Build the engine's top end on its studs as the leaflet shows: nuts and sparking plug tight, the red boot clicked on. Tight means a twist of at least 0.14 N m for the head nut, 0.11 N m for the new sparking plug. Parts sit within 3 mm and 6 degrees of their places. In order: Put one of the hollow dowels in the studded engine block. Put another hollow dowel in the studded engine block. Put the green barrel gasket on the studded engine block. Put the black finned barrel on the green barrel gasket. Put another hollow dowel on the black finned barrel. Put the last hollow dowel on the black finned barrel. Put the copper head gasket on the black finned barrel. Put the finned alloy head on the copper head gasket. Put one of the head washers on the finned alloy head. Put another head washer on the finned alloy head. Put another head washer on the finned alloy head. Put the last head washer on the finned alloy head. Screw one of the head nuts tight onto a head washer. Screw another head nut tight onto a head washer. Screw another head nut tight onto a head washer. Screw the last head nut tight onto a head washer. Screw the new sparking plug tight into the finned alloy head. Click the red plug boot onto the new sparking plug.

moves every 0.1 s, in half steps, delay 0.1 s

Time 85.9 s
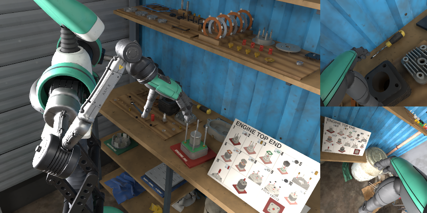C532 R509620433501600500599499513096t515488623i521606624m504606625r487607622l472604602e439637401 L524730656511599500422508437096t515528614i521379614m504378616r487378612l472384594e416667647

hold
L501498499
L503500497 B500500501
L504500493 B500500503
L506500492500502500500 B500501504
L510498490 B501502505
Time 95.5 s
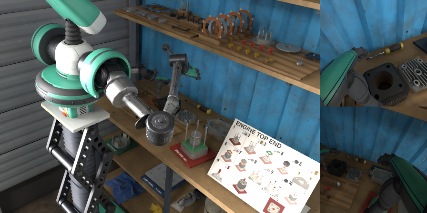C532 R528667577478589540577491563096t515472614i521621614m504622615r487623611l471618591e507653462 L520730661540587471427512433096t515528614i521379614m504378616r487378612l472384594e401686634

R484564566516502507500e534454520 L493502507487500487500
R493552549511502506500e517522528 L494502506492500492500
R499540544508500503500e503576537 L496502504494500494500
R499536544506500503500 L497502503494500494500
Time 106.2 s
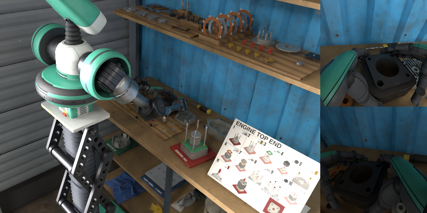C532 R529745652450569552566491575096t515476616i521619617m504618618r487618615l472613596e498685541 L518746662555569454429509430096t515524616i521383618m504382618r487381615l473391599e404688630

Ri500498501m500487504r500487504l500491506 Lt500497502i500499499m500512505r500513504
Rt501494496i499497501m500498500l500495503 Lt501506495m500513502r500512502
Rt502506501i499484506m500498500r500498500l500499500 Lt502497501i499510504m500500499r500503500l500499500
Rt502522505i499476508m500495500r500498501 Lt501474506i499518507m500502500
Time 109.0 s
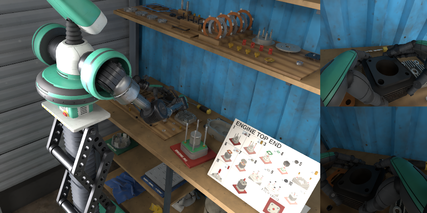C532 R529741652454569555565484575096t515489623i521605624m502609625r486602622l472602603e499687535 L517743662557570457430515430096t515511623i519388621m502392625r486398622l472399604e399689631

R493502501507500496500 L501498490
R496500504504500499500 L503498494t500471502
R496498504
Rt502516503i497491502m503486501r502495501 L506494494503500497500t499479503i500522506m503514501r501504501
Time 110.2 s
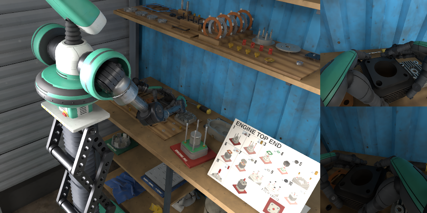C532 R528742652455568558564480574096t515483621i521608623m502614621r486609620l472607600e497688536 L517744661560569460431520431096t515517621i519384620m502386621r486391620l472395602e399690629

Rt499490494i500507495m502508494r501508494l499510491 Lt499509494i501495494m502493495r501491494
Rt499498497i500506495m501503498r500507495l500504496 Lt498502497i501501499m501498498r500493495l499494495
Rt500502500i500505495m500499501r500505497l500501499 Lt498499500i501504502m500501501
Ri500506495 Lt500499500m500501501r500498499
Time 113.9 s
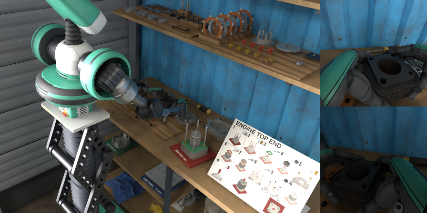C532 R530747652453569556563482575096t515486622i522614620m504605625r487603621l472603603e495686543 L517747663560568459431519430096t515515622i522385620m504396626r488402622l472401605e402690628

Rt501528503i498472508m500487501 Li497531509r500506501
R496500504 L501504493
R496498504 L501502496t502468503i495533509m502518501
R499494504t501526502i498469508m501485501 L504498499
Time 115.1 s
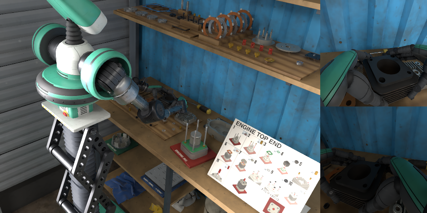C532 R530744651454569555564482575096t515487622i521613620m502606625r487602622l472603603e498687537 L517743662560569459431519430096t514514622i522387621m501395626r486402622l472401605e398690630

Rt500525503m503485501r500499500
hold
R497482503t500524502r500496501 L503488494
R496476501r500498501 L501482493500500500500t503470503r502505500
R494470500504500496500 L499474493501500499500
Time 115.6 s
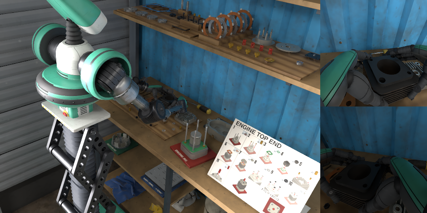C532 R530743651454569555564483575096t515487622i520613620m502606625r487602622l472603603e498687537 L517742663560569459431519430096t513514622i522388621m502395626r487402622l472401605e398690630

R494464500506500494500t500523502i499469507m503484501r501496501 L497468492503500497500
R493460499507502496500 L499464490
R493458499507502496500 L499464490503500497500
R493460499 L499466490i494530507m505520500
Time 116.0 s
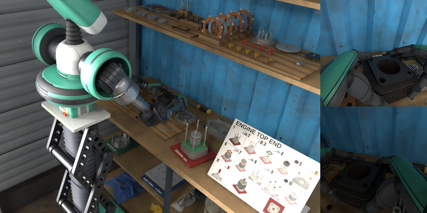C532 R529739651455569557564480575096t515487622i520613620m502606625r487602622l472603603e500687533 L516738662561569461432521430096t514514622i522388621m502395626r487402622l472401605e394690631

R494466500506500497500 L497470492501500499500e487496510
R496474501506500497500 L499478493
R496480501
R497484503t499522502i499468507m504484501 L503490494499502499500t504471503i493529507
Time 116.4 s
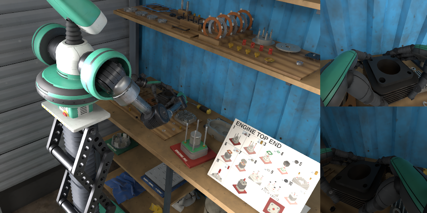C532 R528735650455568558563478575096t515487622i520613620m502606625r487602622l472603603e501687529 L515734661562569462432523431096t514514622i522388621m502395626r487402622l472401605e391690633

hold
hold
hold
R496480501 L500486494
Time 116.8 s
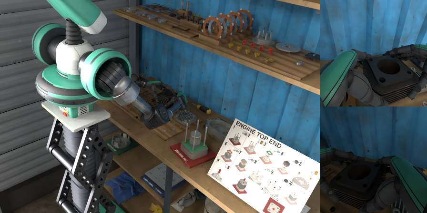C532 R528735650455569558563478575096t514487622i521613620m503606625r487602622l472603603e502687529 L515734661562568462432524431096t514515622i520390622m502396625r487403622l472401605e391690633

R496474501 L500480492i497525506m504518501r501500500
R494464500 L497470489
R492456497 L494462486
R490446493 L492452483t502470503i497524505r501503501
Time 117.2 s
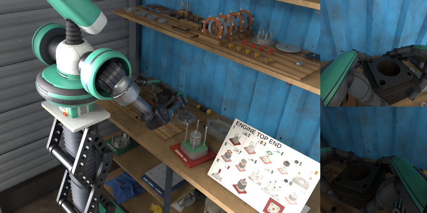C532 R527732649456569558563478575096t513487622i521613620m503606625r487602622l472603603e504687526 L515731661562568462432524431096t514515622i519391623m503396626r487403622l472401605e389690633

R487438490 L489446480
R484430487t501522503m503483502r500496501 L487438479t502471503r501506501
R482426484 L484434476
R480424483 L482432473
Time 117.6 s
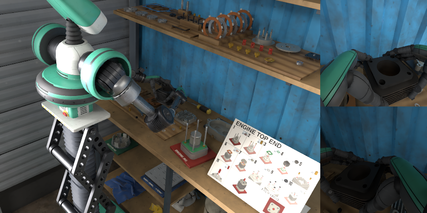C532 R525724647456569558563478575096t513487622i521613620m503606625r487602622l472603603e507685521 L513723658562568462432524431096t514514622i519391622m503395626r487403622l472401605e385691633

R477426480 L480432472
R476426479 L479434470
R475428477t503523503 L477436469
R476432479504502499500e509494472 L479440470t501472503i498523506m505520500r500505500
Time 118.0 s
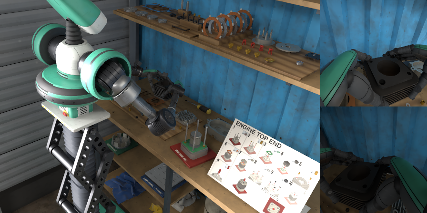C532 R520711642456569558563478574096t513486622i521612621m503606626r486601623l472603603e508684512 L508709653562568462432524431096t515514622i519391622m503395626r487403623l472401605e378692632

R479438482 L482446473
R480446486 L484454476
R484454490 L487460479t500473503r501503500
R487464493 L492470483
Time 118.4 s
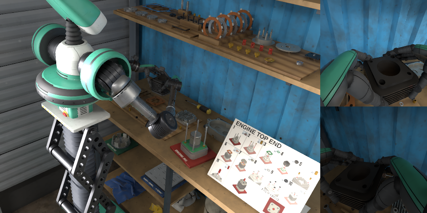C532 R517702638456569558563478574096t514486622i521612621m503606626r486601623l472603603e509683508 L504701649562569462432524431096t514514622i520391623m503395626r487404622l472401605e376692631

R492470494 L494478486
L497484489
Lt501473503i498523506r500502501
L500492492500500500500
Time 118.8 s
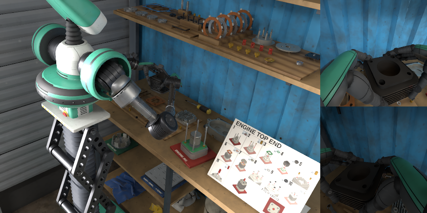C532 R515699636456569558563478574096t514486622i521612621m503606626r486601623l472603603e510683506 L503698648562568462432523431096t514514622i520390622m503395626r487403622l472401605e375692631

Lm503521501r500504501
Lr501506501
hold
B499496497
B498488492
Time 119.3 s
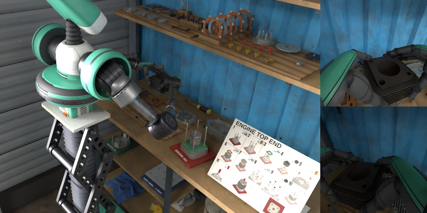C532 R515699636456569558563478574096t514486622i521612621m503606626r486601623l472603603e510683506 L503698648562569462432523431096t513514622i520391623m503395626r487404623l472401605e375692631

B497478486
Rt503524503i498469506r500498500 B495470480
B493463475
B492458472
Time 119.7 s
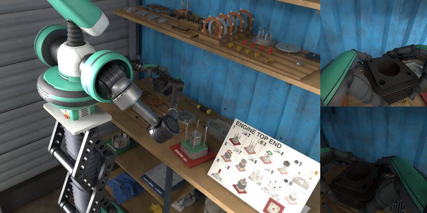C532 R523699627459569559566478572096t514486622i521612621m503606626r486601623l472603603e513683496 L511698639561568459429523433096t513514622i520391623m503395626r487404623l472401605e383692626

B492454469
B491451466
L498490493t502473503i498522506m503522500r501505500 B491450466
B491450467
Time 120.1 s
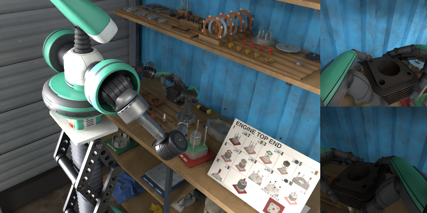C532 R541699600464569563572478566096t514486622i521612621m503606626r486601622l472603603e518683472 L529698613557569454423523440096t513514622i520391623m503395626r487404623l472401605e401692613

B492452468
B492456470
B493462474
B494469479
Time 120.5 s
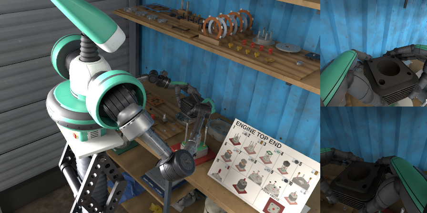C532 R557699570470568566578478558096t514486622i521612621m503606626r486601622l472603603e522683445 L547698584552569449418523448096t514514622i520391623m503395626r487404622l472401605e418692597

B496477484
B498485490
R494484510
hold
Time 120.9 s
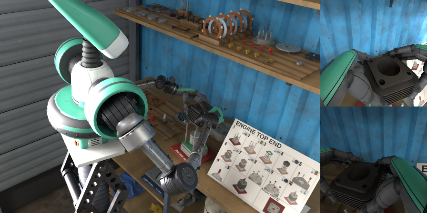C532 R563699555473568568581478555096t514486622i521612621m503606626r486601622l472603603e523683432 L554698569549569447416523452096t514514622i520391623m503395626r487404622l472401605e427692588

Li498521506r501504501
hold
hold
hold
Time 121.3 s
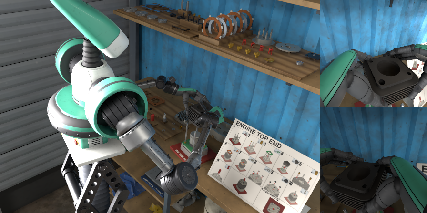C532 R563699556473569567581478555096t514486622i521612621m503606626r486601622l472603603e523683431 L554698570549569447416523452096t514514622i520390623m503395626r487403623l472401605e427692588

hold
hold
hold
R495484504 L494492494
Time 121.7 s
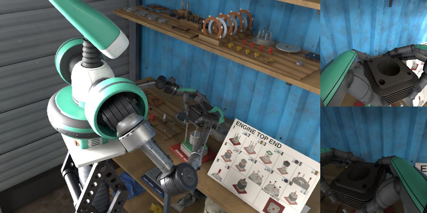C532 R563699555473569568581478554096t514486622i521612621m503606626r486601622l472603603e523683431 L554698569549569447416523452096t514514622i520390623m503395626r487403623l472401605e427692588

R492486502 L493492492
R489486499504500500500 L489492487502500501500
R486488497506500501500 L486492485
R483490497507500499500t504524503i497470506r501498500 L485492487502500501500
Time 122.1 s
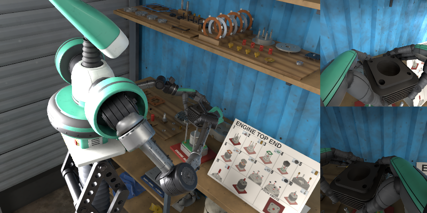C532 R562700555473568568581478555096t514486622i521612621m503606626r486601622l472603603e522683430 L553698569549570448416523452096t514514622i520390622m503395626r487403623l472401605e425693588

R483490497507500499500 L484494488502500501500i498520506m503523501r501506501
R485492498506500501500 L484498488502500501500
R487494499r501500500 L488500489502500501500
R491494500504500500500 L492500491502500501500
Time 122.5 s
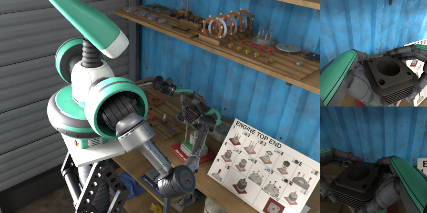C532 R559701554472566569581478555096t514486622i520612621m503606626r486601622l472603603e521684429 L550699568549571449416523452096t513513622i520390623m503394626r486403623l472401605e423693587

R495492502
Rr501498501 L498494492
hold
Rt503524503m503485501r500496501 L497492494
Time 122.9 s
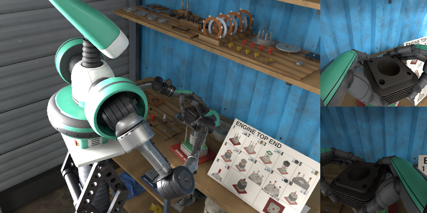C532 R559702553471566569581478555096t514486622i520612621m503606626r487602622l472603603e520684428 L549700568548572450415523452096t514513622i520390623m503395627r486404623l472401605e423693587

hold
Lm502524500r501505501
R496486502 L498492492501500498500
R497488501 L498494492
R497490501 L498496492
R497490501 L498496492
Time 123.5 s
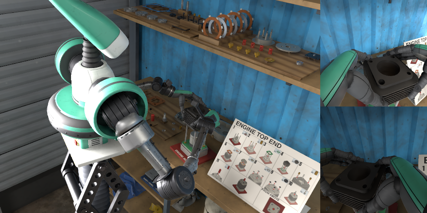C532 R558703553471566569581478555096t514486622i519612621m503606626r486601622l472603603e520684428 L549701567548572450416523452096t514513622i520390623m503395627r486403623l472401605e422694587

R496492502 L498498492
R496494502 L497500494
R498494503 L498502495
R498496503 L498502495
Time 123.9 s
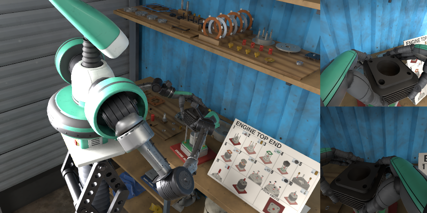C532 R558704553471566570580477555096t514486622i519612621m503606626r486601622l472603603e520684428 L549702567548572450416523452096t514513622i520390623m503395626r486403623l472401605e422694586

R498496503 L498502492
R496494502 L498500492
R496494502505502498500 L498500492i499519506
R496494502i499469507m502485501 L497500494
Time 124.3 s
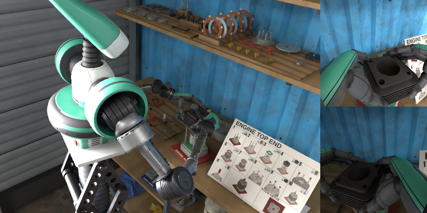C532 R558706553471566570580478555096t513486622i519612621m503606626r486601622l472603603e519685428 L549704567548572450416523452096t513513622i520390623m502395626r486403623l472401605e422694586

R498492503
R498488503503500499500
L499492493
hold
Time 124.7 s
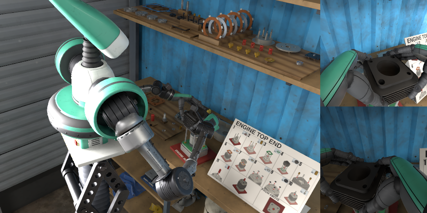C532 R558707553471565570580477555096t514486622i520612621m502606626r486601622l472603603e519685428 L549705567548572450416523452096t513513622i520390622m502395627r486403623l472401605e421694586

hold
R496490502 L498494492
R496494502 L498500492
R498502503 L497508494
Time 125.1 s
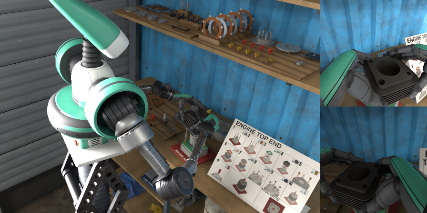C532 R558708553471565570580477555096t514486622i520612621m502606626r486601622l472603603e519685428 L549705567548572450416523452096t513513622i520390622m502395627r486403623l472401605e421694586

R498506503 L497512494
R496508502 L498514492
R496508502 L498514492
R496508502 L498514492
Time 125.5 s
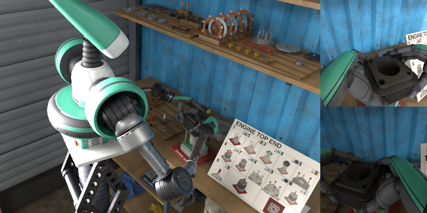C532 R558712553471565570580477555096t514486622i520612621m502606626r486601622l472603603e519686428 L549710567548572450416523452096t513513622i520390622m502394626r486403623l472401605e420695585

R498510503 L498516492
R496508502 L498516492
R496508502 L498514492
R496508502 L498514492
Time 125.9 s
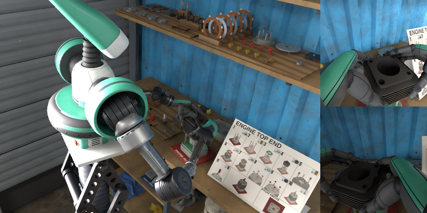C532 R558716553471565570580477555096t514486622i520612621m502606626r486601622l472603603e518686429 L549714567548572450416523452096t513513622i520390622m502394626r486403623l472401605e420695584

R496510502 L498516492
R496510502 L498514492
R496508502 L497514494
R496504502 L498510492
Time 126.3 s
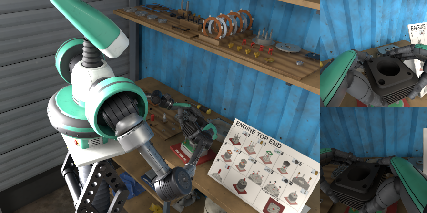C532 R558721553471565570580477555096t514486622i520612621m502606626r486601622l472603603e518686429 L549719567549572450416523452096t513513622i520390622m502394626r486403623l472401605e419696583

R496500502 L498506492
hold
Li498518505
hold
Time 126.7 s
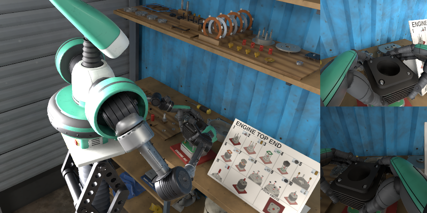C532 R558724553471565570580477555096t514486622i520612621m502606626r486601622l472603603e518686429 L549722567549572450416523451096t513513622i520390622m502394626r486403623l472401605e419696583

hold
R497488505 L499494493
R497492505 L499498493
R498496503 L499502493
R498498503t502524503m504485501r501496501 L499504493
R499498506 L498504495
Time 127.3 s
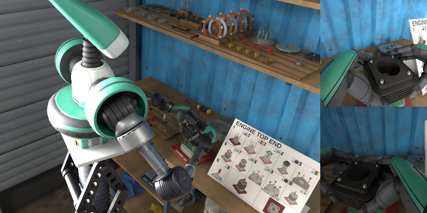C532 R558725553471565570580477555096t513486622i520612621m502606626r486601622l472603603e518686430 L549723567549572450416523452096t513513622i520390622m502395627r486403623l472401605e420696583

R497498505 L498504495
R498496503 L499504493
R498498503 L499504493
R497498505 L498502495
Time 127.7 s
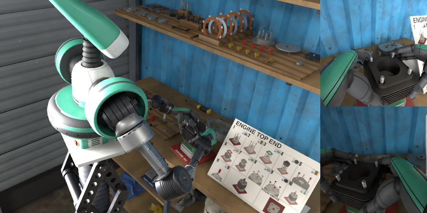C532 R558728553471565570581477555096t513486622i520612621m502606626r486601623l472603603e519686430 L549726567549572450416523452096t514513622i520391623m502395627r486403623l472401605e420696583

R497496505 L498502495
R498498503 L499504493
R497498505 L499504493
R497498505 L499504493
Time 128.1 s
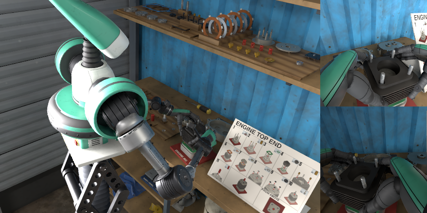C532 R558730553471565570581477555096t513486622i520612621m502606626r486601623l472603603e519686431 L549728567549572450416523451096t514513622i520391623m502395627r486403623l472401605e420696582

R497496505 L498502495
R497498505 L498504495
R497498505 L498504495
R497498505 L499504493
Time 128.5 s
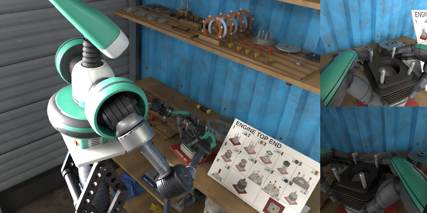C532 R558732553471565570581477555096t513486622i520612621m502606626r486601623l472603603e520686432 L549730567549572450416523452096t514513622i520391623m502395627r486403623l472401605e420696582

R497498505 L499502493
R497498505 L498504495
R492506502500500500500t503541503i501471505m501484499r502498500l501497502 L498504495t502461503i501526503m501518498r501499499l501501500
Rr502498500l501492504 Lt502461502i501526502m501520497r501499499l501505502
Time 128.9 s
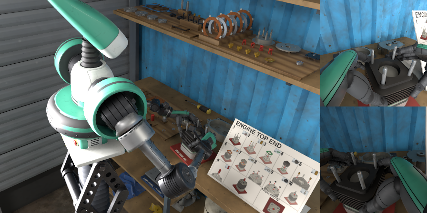C532 R559732552471565570580477555096t514486622i518613621m503610626r486601623l471603603e522684431 L548730568549571450416524452096t515513622i520395624m502391627r486406624l471401605e420695584

Rt502542503i502467507l501495503 Lm501523498l501501501
Rt501542503i499475502m501480499r501498500 Lt500458502i500522500r500501499
Rr500498500 Lt500457502r501502500
Ri498475502 Lt506465500r501503500
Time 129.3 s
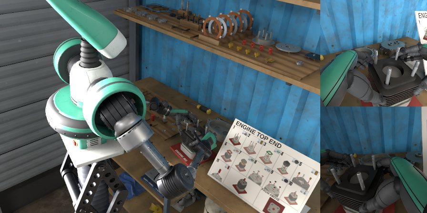C532 R559731551472564572582476553096t515491624i522600625m503604625r487599623l472597606e521684430 L547729571550572451417524450075t509499625i520410626m502408625r487405622l472403606e419695584

R493520512t502541502r501497500l500498501 L521526463t509485497m501504500l500501500
Rt501504501i497498500m502498500r501499499l500501500 Lt510498498i500502500m500499501
R503500499500500500500t500520504i497490502m502494501r501495499l500499500 L503500499500500500500t509508500i500499500m500497501r500500499
Rt501537503i496480502m502488501r500498500l500502499 Lt508513503i500494501m500494501r500497499l499495498
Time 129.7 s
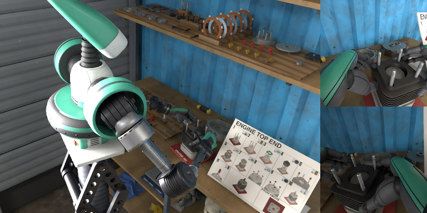C532 R559731552470564571581478554096t515489623i523600624m502605624r487600621l472595607e523683430 L547729572551572452417526451036t507468623i520420626m504415625r488408622l473408608e418695585

Rt502545502i498475502m501485502 L507502495t506510502
Lr500498500
hold
Lt508520500i501492499m500497500r500503500l500501501
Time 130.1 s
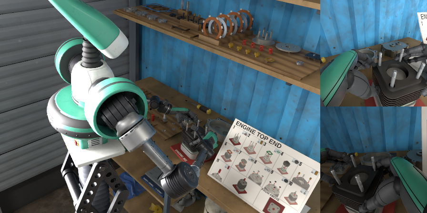C532 R559730551468563570581479555094t515492624i523597625m503604625r487598621l473595607e523682430 L548728573550572452417525451052t507480625i520415627m504410626r488406622l472403606e418694586

Rt501542501i498478501 Lt509515500i501497498m500502500r500506500l500506503
Rt501541501i498479501 L504506493t508517499i500493498m500497499r500499500l500501501
Rt500540502 Lt507511500i500493499m500494500r500494500l500497499
Rt500539502i498480502m502488501
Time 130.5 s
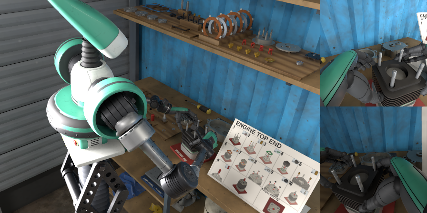C532 R559730551468564570581479555094t516492624i522597625m503604625r487598621l473596607e523682430 L547728573550572452416525451076t511500624i521408625m504408625r488407622l472406607e418694586

Rt500537502i499481502 Lt503502501
Rt500538502
Rt501539502i499480502 Lt502497501
hold
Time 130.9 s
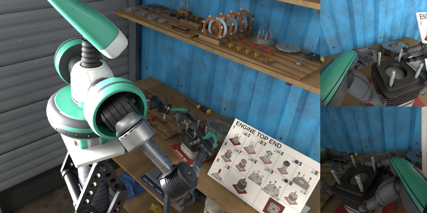C532 R560730551469564570581479555094t516492624i523597625m503604625r487598621l473596607e523682430 L547728572549572451416525451088t513507624i521404625m504403626r488403622l472403606e419694586

hold
Rt500541501i498479501m501487500
Rt500542501m501486500
Rt500541501
Rm501487501
Rt500538502i498481502
Rt500536502i498482502m501488501
Rt500535502
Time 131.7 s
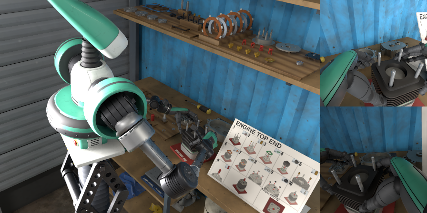C532 R559730551469564570581479555094t516491624i522597625m503604625r487599621l473596607e523682430 L547728572549572451416525451088t513506624i521404625m504403626r488403622l472403606e419694586

hold
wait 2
Rt500534503i498483502
hold
hold
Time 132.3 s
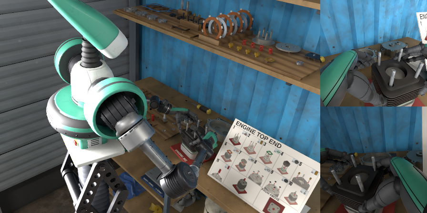C532 R559730551469564570581479555095t516491624i523598625m503604625r487599621l473596607e523682430 L547728572549572451416525451088t513506624i521404625m504403626r488403622l472403606e419694586

Rt500535502i498482501
Rt500537502i498481501
hold
Rt500535502i498482502
